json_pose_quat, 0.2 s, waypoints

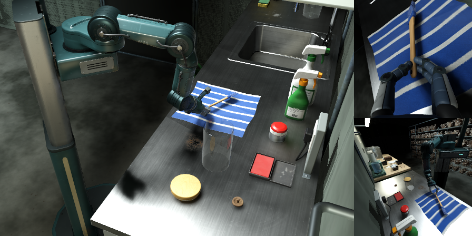R 482 -137 36, 66 40 -63, 29 -92 -28, 1, tips 0 -7 122, 10 8 123, -10 9 123. Camera -55 -1186 918, 29 73 -62, 93 -37 0
{"arm": {"position": [0.482, -0.137, 0.036], "rotation": [0.189, -0.900, -0.078, -0.386], "gripper": 0.001, "thumb": [0.000, -0.007, 0.122], "index": [0.010, 0.008, 0.123], "middle": [-0.010, 0.009, 0.123]}}

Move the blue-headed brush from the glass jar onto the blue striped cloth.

{"arm": {"position": [0.482, -0.136, 0.025], "rotation": [0.188, -0.900, -0.078, -0.385], "gripper": 0.000, "thumb": [0.000, 0.007, 0.114], "index": [0.010, -0.002, 0.118], "middle": [-0.010, -0.004, 0.117]}}
